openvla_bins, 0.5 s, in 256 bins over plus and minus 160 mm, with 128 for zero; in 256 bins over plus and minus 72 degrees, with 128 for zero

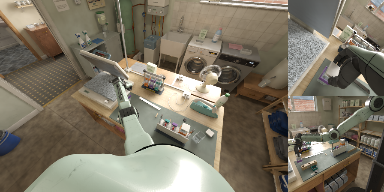R -180 -47 1047, -8 64 76, 51 -63 59, 49, tips 20 18 149, 31 86 150, 9 86 149, -14 51 68. Base. Camera 944, 0 -63 -78

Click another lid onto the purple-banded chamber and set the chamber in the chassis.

126 131 131 130 134 123 76 128 128 128 128 128 128 128 128 128 128 128 128 128 128 128
